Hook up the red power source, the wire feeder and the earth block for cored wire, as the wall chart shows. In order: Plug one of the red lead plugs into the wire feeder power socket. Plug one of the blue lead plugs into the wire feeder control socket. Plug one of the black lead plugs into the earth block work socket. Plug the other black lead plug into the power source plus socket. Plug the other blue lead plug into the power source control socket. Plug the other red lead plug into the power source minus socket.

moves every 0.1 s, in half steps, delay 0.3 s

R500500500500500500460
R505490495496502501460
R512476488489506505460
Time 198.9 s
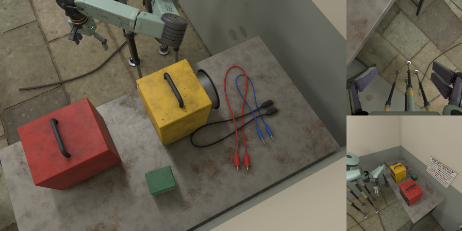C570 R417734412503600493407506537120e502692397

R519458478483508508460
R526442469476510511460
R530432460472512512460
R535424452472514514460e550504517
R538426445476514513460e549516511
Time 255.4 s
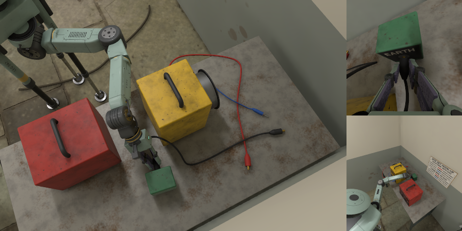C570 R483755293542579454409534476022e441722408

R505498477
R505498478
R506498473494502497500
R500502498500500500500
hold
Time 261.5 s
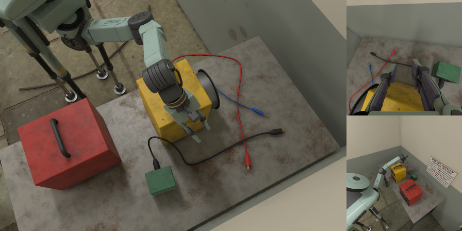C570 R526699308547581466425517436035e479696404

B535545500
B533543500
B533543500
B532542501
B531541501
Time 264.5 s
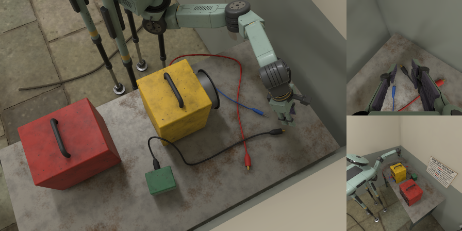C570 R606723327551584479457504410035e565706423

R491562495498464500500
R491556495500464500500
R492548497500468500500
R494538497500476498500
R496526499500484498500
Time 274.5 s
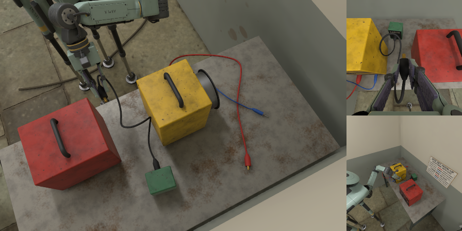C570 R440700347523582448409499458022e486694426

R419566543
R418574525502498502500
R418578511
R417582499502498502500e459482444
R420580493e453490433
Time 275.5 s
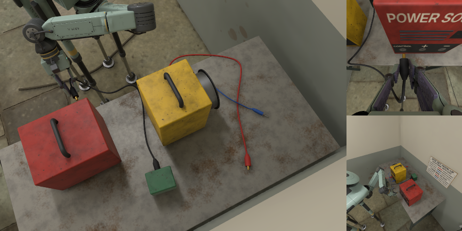C570 R400737360525584451410500456022e475690410

R474548452
R481534463
R487522476
R494510487
hold
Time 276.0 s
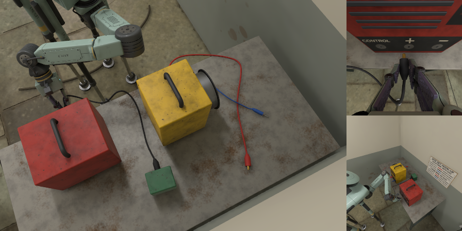C570 R389753347526583451411501455022e464699392

hold
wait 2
R500500498
R503500494498502500500
R503500490
R503500490498502500500
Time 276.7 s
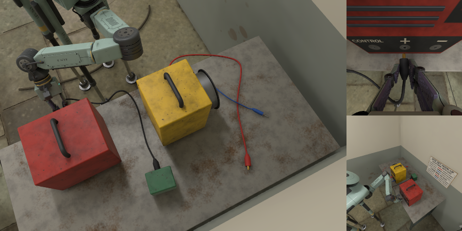C570 R388755345525583450410500455022e462701390

R504500488498502500500
R504500488498504500500
R504500488
R505500491
R505500491
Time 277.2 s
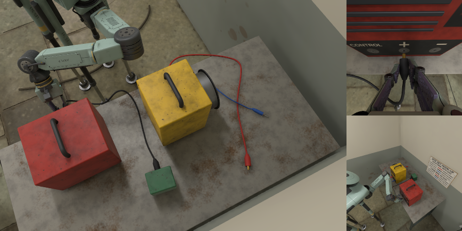C570 R389755342524582448410500457022e463701390

R506500489
R506500489
R506498489
R506498489
R506498485
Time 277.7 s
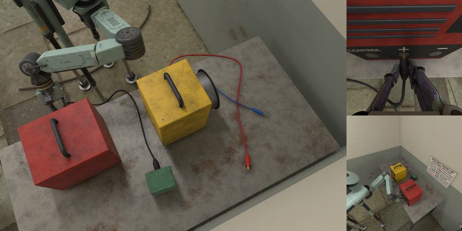C570 R390755340524582448409500458022e464702391

R506498485
R506498483
R509498481
R509498479
R509498479
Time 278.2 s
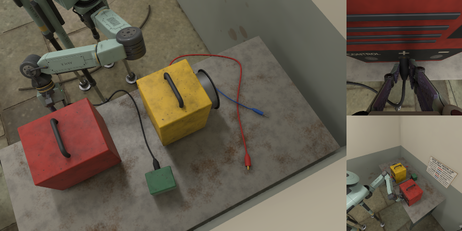C570 R391755338524583449409500458022e464702391

R510498475
R512498471
R500500498496500499500
hold
hold
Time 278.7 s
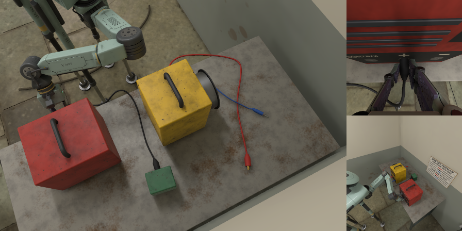C570 R392755337523584451409500458022e465703391

hold
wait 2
R500498500496500499500
R497498504
hold
hold
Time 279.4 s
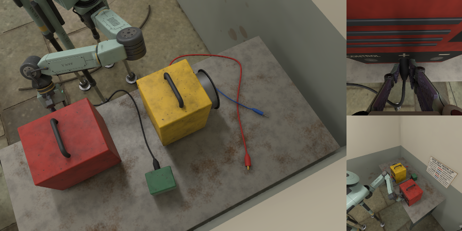C570 R392755337524583450409500458022e465703391

R497498504500502500513
hold
hold
hold
hold
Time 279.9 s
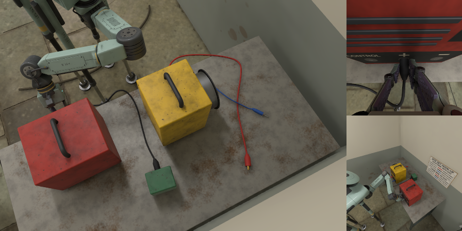C570 R392755337524582449409500458023e465702391

hold
R500498502
R496482514
R494462525
R509448540
R532446547
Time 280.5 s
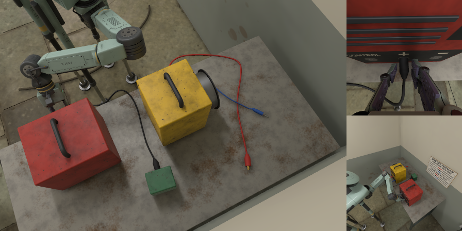C570 R391755338523582448409500458035e465702391

R562454549
R586464548502502500500
R599472546e583526584
R601476544e581536588
R601480542502500500500e574542593
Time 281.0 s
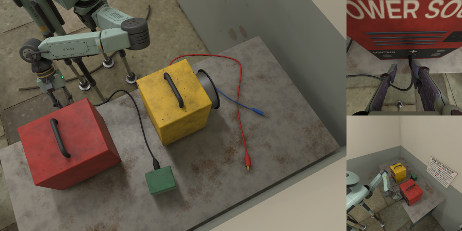C570 R397743348523582448409499458035e471697400

R603482543e565528614
R605482543502502500500e554518631
R603482541e543514639
R605482541502502500500e531520638
R599484540
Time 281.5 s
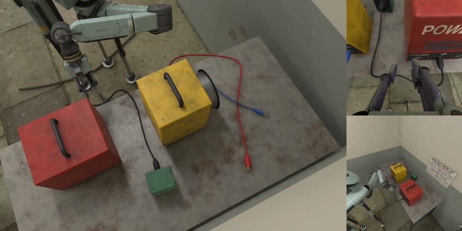C570 R424737360522583448408499460035e492706426

R601484540502498500500
R602486538e506538604
R606488539502496500500e495524610
R603488541500496500500
R603488541500494502500
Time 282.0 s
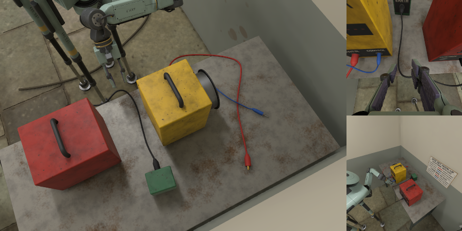C570 R450732371520584449408499461035e500714459

R606490539500492502500
R604494537500490502500
R602496536498488502500
R604498539498486502500
R606500537498482502500
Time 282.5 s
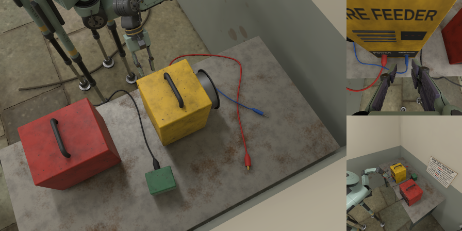C570 R478729382521584450410497457035e498724483

R606502537498480502500e490526529
R608504535496478501500
R606508525496478501500
R609510517496478501500
R607514503496478501500
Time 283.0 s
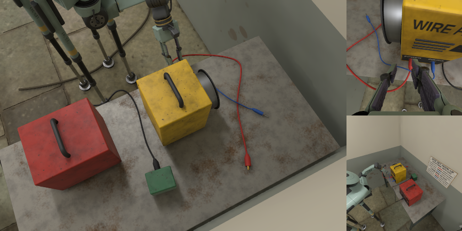C570 R506728392525583451416493446035e495732494

R609518489496480501500
R603522472496482501500
R600524461496482499500
R594526449496484499500
R589528438496486499500e522502432
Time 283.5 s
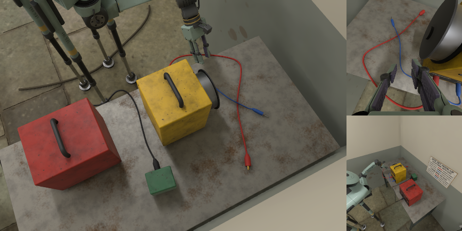C570 R535732395532583453428489431035e495735493

R582528431496488499500
R579528426496490499500
R577528426496490499500
R578530422496490499500
R575530424496490497500
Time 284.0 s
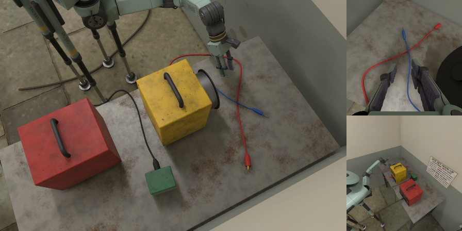C570 R560739382536582455438485423035e500735478

R570526429496490497500
R561522438496492497500
R548518448498494498500
R536512461498494498500
R522504473
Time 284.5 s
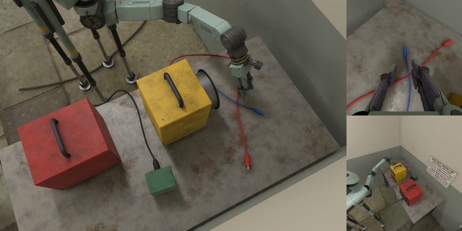C570 R581747364538581457445482418035e502731454

R512500484
hold
hold
hold
R498500498
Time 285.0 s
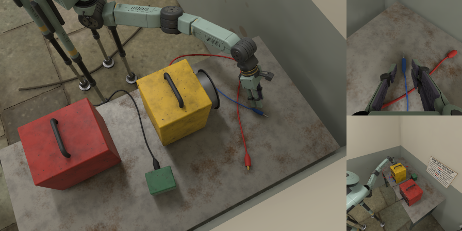C570 R590751356540581457448482417035e501728439

hold
R503506496
R509518491
R514534484500498502500
R517550480
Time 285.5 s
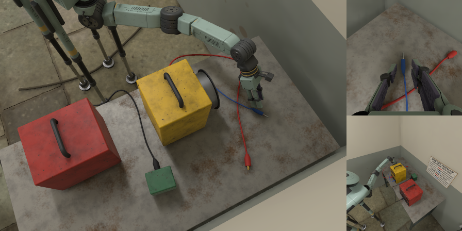C570 R590751355541581457448482417035e501728439

R512552484
R505546491
R499532494
R498520498
R498512498
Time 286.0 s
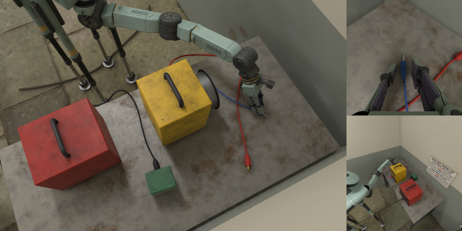C570 R593760352540581457449481416035e499731432

hold
R500500500
hold
hold
hold
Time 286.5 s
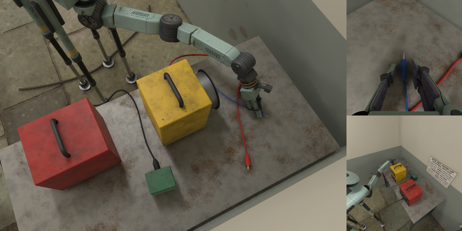C570 R593765351541581457449481416035e499734433

hold
hold
R498498500
hold
R500500500502500500500
hold
R500500500500500500464
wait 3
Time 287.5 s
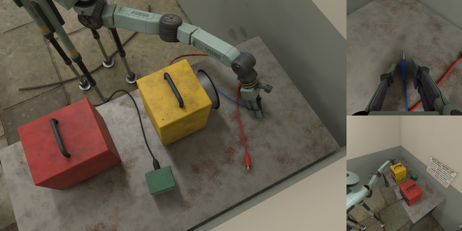C570 R593765351540581458449482416035e499733432

hold
hold
hold
hold
R500496500
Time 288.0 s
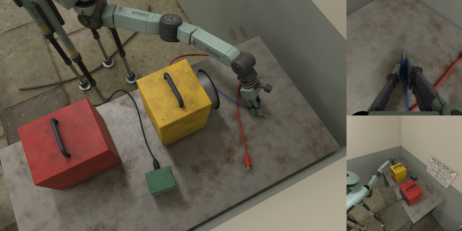C570 R593765351541581458449482416015e499734433

R502478502
R501456508
R493434521
R481426534
R459436549502498500500
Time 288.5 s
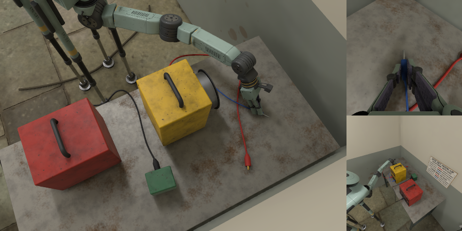C570 R593765351540581458449482416014e499733433

R439452564504498501500e516512605
R425466572e513518609
R421472574504500503500e504516600
R419478574506498503500
R417480573506498503500
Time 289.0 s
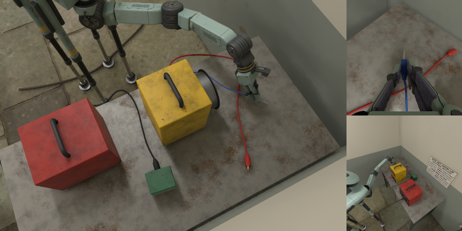C570 R585747361542581460450484415014e502729449

R420482570
R416482569504500503500
R413482563506500503500
R407482556
R401482547506502503500
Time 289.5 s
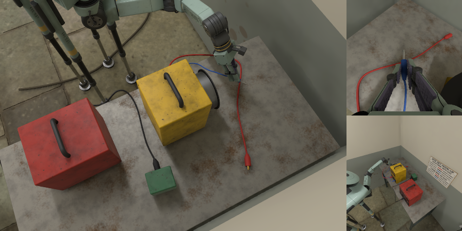C570 R563740381543582462451486414014e501733475

R397484540506504503500e487502539
R397484530504504503500e485494532
R392484521504504503500e480464542
R391486513504506503500e481454534
R388482505504508503500e477434531
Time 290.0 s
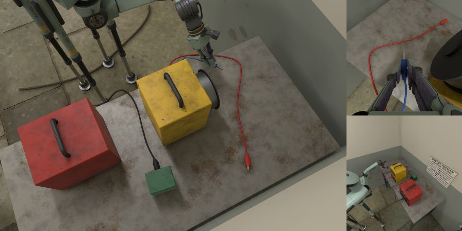C570 R538736394543584465450490414014e496733490

R389488499504508503500e483446520
R388490494504508503500e492458503
R389488486502508502500
R389488483502510500500e492442483
R392488481504510501500e486426484
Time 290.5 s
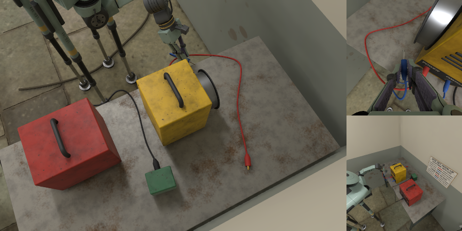C570 R510732397541584466446492416014e491721499

R390490479504510501500e492430471
R388490474502510502500
R393492473502510502500e509458437
R391494473502510500500e509456424
R391496473502512500500e500448425
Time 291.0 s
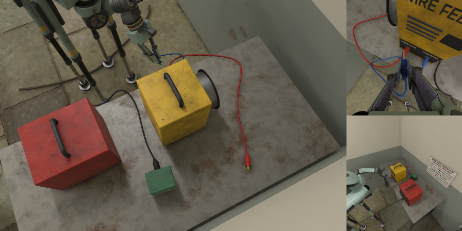C570 R481729393539585465440495420014e489706494

R389498468500512500500e493444418
R392504467500512500500e501460395
R394510463502514500500e504476371
R397516459502516500500e496484366
R399526456500518498500e490498355
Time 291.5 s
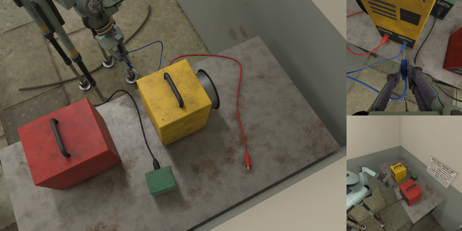C570 R453727386537585463433497426014e489692476

R408534453498518498500e483508358
R419548446496520497500e483524362
R429560442496520497500e480528382
R438566439496522497500e479546390
R444564442496522497500e478544408
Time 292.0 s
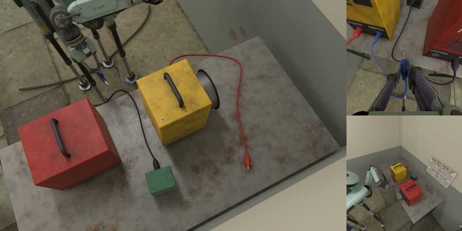C570 R426733375533585459423499436014e487688439

R453556449496518499500e479530434
R463546461496514499500
R474534472496512499500
R485522480496508499500
R493510491498504500500
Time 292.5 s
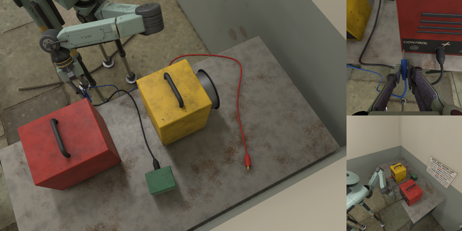C570 R410749360528583451413500451014e481696412

R498502498
hold
hold
hold
hold
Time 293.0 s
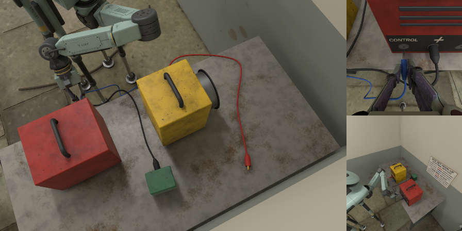C570 R406754356525582448410500456014e478698408

hold
hold
hold
R500500498500502500500
R503500494
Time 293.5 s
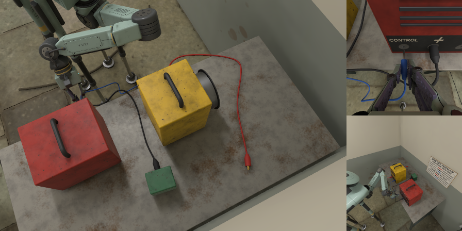C570 R406754356525582448410500456014e478698408

R503502494500504500500
R503502494
R503502492
R505500491
R505500491
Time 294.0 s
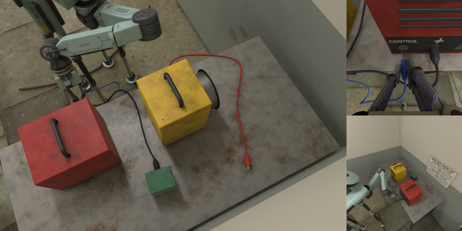C570 R406754355524582448409500458014e479698409

R505500491
R506500489
R506498489
R504498488
R504498488
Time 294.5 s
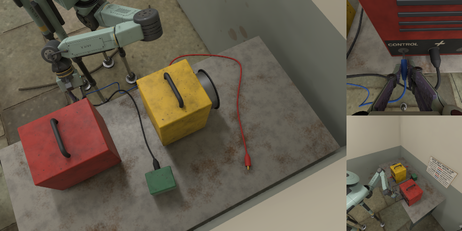C570 R407755353524582448409500458014e480699409

R504498486
R506498485
R506498487
R504498486
R506500485
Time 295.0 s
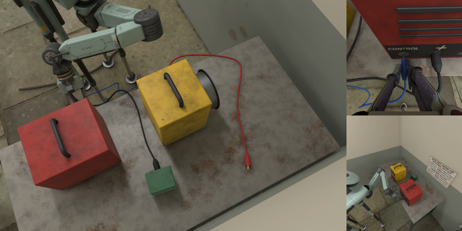C570 R409755350524582448409500458014e480700409

R507500481
R509500479
R507500481
R507500481
R507500481
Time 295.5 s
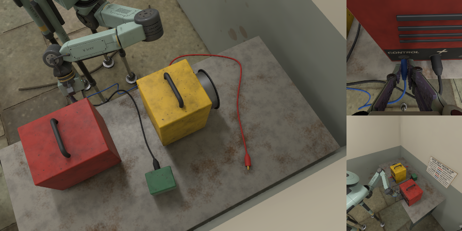C570 R410755348524582449409500458014e480700409

R509500477
R512500473
R500502498498500500500
R500500498494500499500
hold
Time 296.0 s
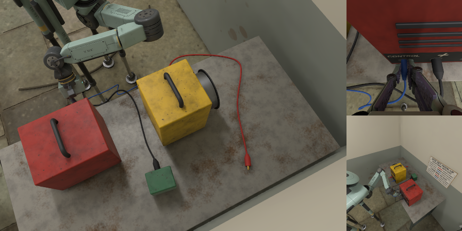C570 R411755346524583450409501458014e481701409

R501500496
hold
hold
R498498500496502499500e504510499
R497498504e505518495
hold
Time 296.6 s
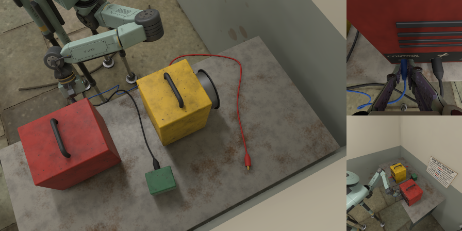C570 R411755346524583449409500458014e481700409

hold
hold
hold
hold
hold
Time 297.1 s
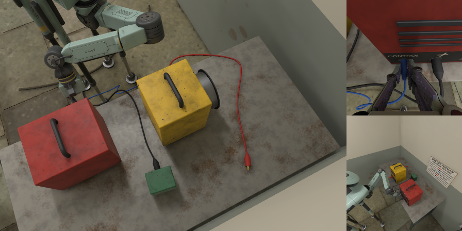C570 R411755347524582447409500458014e481703409

hold
hold
hold
hold
hold
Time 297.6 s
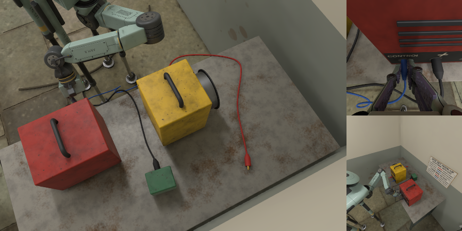C570 R411755347524581447409500458014e481703409

hold
R500500500500500500500
hold
hold
hold
R500500500500500500521
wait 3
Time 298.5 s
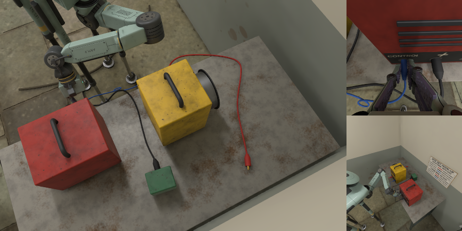C570 R411755347524581447409500458014e481703409

hold
hold
R500498502
R494484513
R488466525
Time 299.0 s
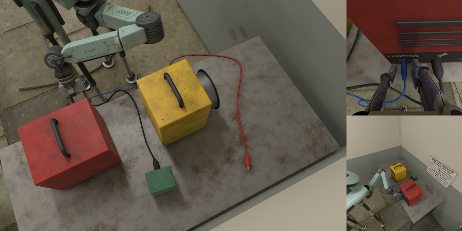C570 R411755347524581447409500458036e481703409

R489444533500504500500
R499428536500510502500
R520416533500518502500
R539414526500526502500e544522563
R552414517500530502500e551540566
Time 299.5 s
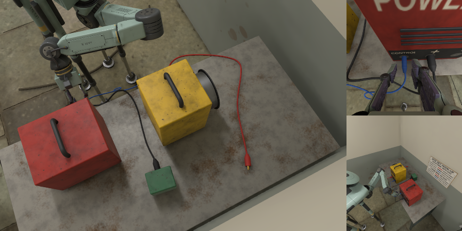C570 R409746352523581447408500460036e481700410

R559416514500532502500e546546561
R561418509498532500500e535544551
R564420503498530500500e527526554
R567420495500528500500e518504557
R566422487500524500500e511498540
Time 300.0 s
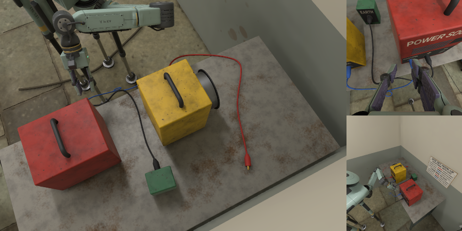C570 R420723358507581442401498484036e492705426

R568426479498520498500e504500515
R569430471498516498500e500498500
R569434465498512498500e495482505
R570436461499510496500e490462515
R568438459499508496500
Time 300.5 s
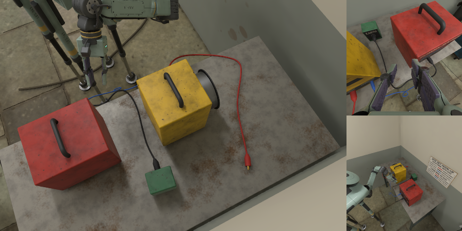C570 R438703355494581442400498507036e496709437

R571438457499506496500
R566442459497506495500
R558448464497506495500
R545458470
R536470477498502498500
